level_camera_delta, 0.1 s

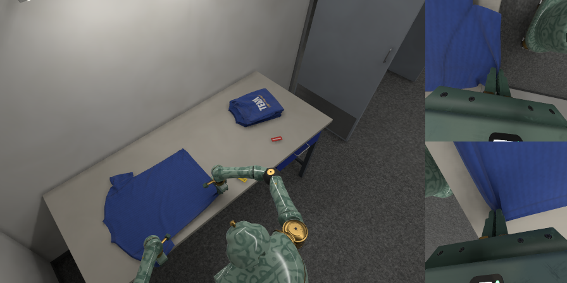R 2 1508 837, 0 100 0, -60 0 80, 3. L -306 1502 442, 0 100 0, 67 0 -74, 4. Base. Camera 2342, -2 77 63, 100 3 0

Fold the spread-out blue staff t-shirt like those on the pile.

R514498484500500500502 L514498483499501499502 B500500500
